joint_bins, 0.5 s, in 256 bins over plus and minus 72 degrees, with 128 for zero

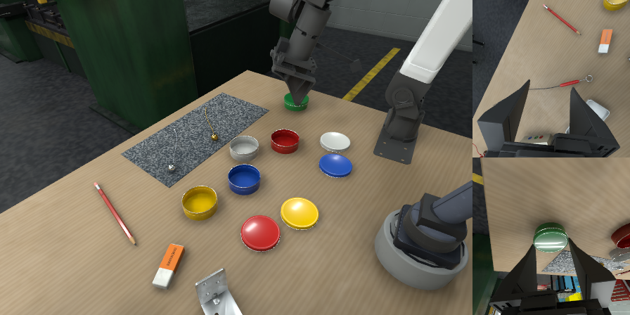R joints -2 -11 134 40 80 -30, 302 -301 883, 29 17 -94, -48 88 1, 61. L joints -36 -13 123 55 60 69, 334 347 987, 47 -28 -84, -88 -25 -41, 75. Camera 96 298 1230, 41 -62 -67, -85 -52 -4

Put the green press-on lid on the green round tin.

128 127 127 129 127 127 174 128 128 128 128 128 128 255
